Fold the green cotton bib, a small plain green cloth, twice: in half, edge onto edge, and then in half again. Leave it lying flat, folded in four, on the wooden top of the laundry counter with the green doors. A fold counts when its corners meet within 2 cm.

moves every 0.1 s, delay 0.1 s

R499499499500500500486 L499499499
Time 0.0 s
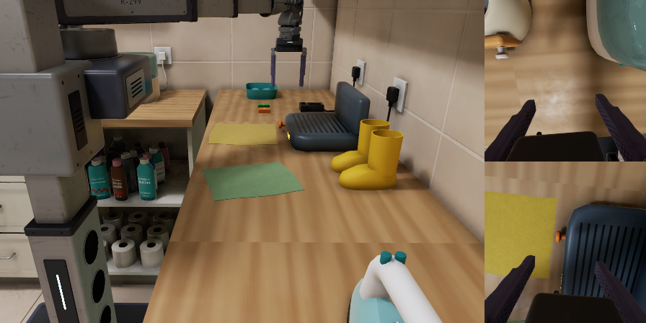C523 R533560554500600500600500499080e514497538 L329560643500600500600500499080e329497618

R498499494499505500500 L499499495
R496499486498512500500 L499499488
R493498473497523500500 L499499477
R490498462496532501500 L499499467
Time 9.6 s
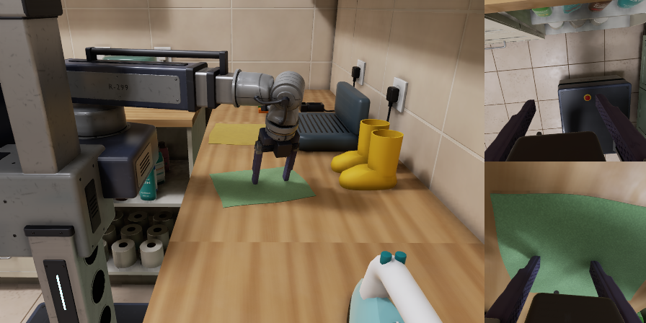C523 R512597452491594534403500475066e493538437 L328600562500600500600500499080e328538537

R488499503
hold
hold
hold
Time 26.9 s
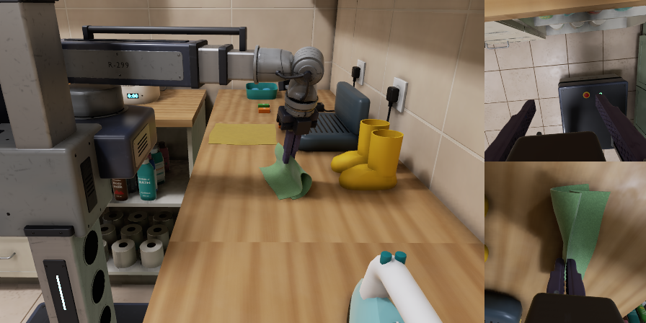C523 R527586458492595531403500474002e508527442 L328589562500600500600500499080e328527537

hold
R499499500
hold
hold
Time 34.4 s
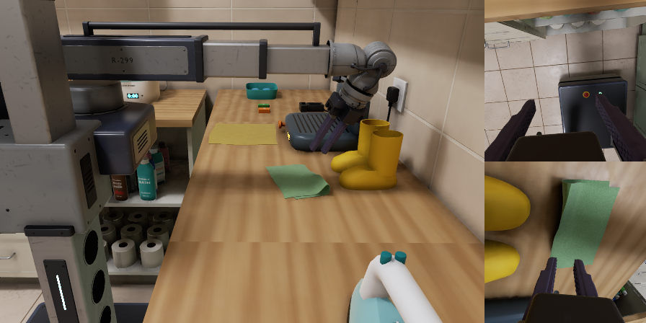C523 R543581462462589523409467476022e542524449 L328587562500600500600500499080e328524537

hold
hold
hold
R498499500502494499540
R497498500503487499540
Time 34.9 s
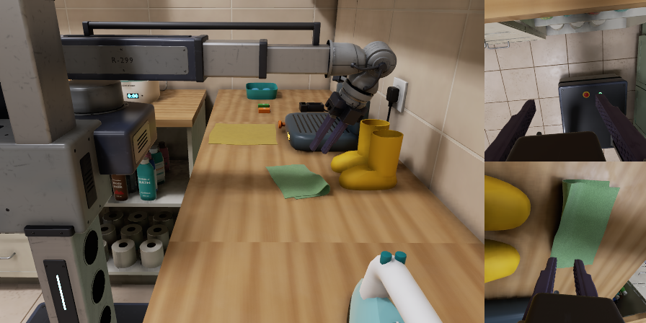C523 R543581462461589523409467474022e542525449 L328587562500600500600500499080e328525537

R496498500505477498540
R496499500507470497540
R495500499508463495540
R494501499509459495540
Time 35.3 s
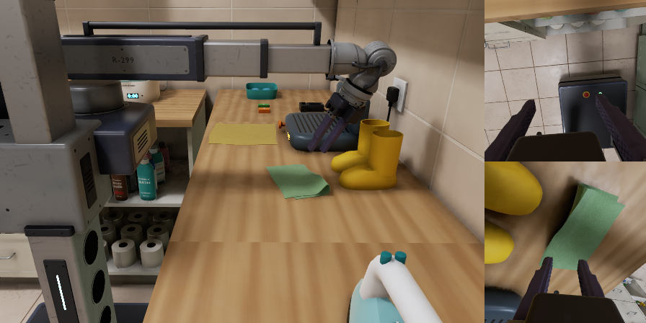C523 R542581461458589516424474440042e543525452 L328587562500600500600500499080e328525537

R493501499509457495535
R494500500508464497500
R497500500504479498500
R499499500
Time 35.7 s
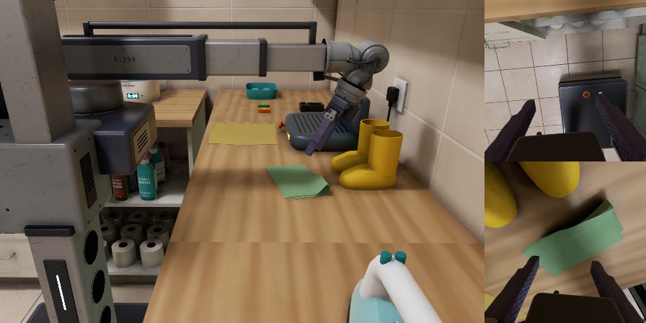C523 R540581461457590505458485410077e542525458 L328587562500600500600500499080e328525537

hold
hold
R499502495505489495500
R499505489510478491500
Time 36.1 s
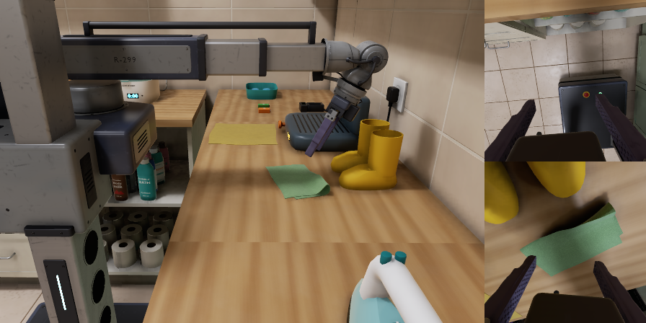C523 R540582460459591504462487409077e541525458 L328587562500600500600500499080e328525537

R498504483511467492500
R498501482508463496500
R499499484504465500500
R499497487501473502500
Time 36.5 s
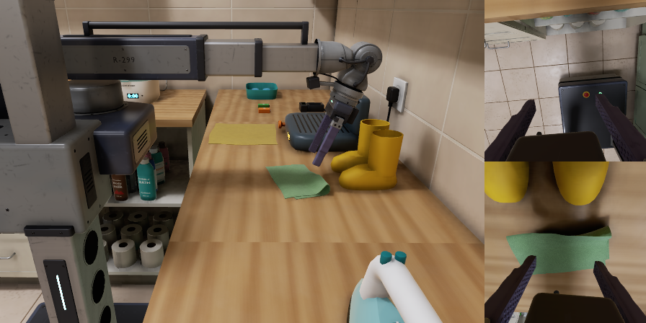C523 R540583454464593498505500400077e537525455 L328587562500600500600500499080e328525537

R499497493500484502500
R499498497
hold
hold
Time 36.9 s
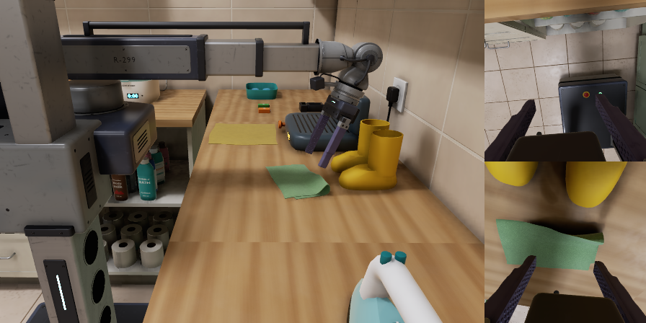C523 R540583452463593493519500402077e538525456 L328587562500600500600500499080e328525537

R499501500 L499502500
R499508501e500509501 L499509500e500509500
R499517501e500518501 L499518500e500518500
R500524501e499524501 L500525501e500524500
R500525500e500526500 L500526501e500526500
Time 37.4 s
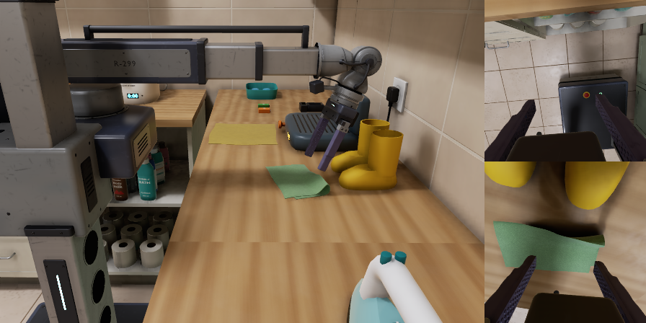C523 R540587452463593493519500402077e538530456 L328592562500600500600500499080e328530537

R500522500e500523500 L500522501e500523500
R499514500e500515500 L499514500e500515500
hold
L499500500
